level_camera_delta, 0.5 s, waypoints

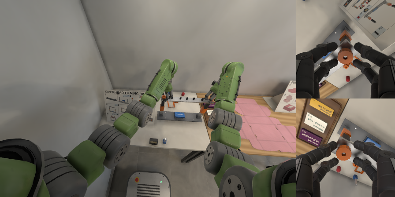R 453 590 478, 1 100 1, -89 1 -46, 29, tips 18 -22 146, 18 23 146, -18 23 146, -18 -23 146. L 114 592 503, 0 100 0, -64 0 77, 30, tips 19 23 146, 18 -23 146, -18 -23 147, -18 23 147. Base. Camera 1666, 0 77 63, 100 0 0

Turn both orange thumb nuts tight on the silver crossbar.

R500500500498376499499t500500500i500500500m500500500r500500500 L500500500500376500499t500501500i500500500m500500500r500500500 B500500500
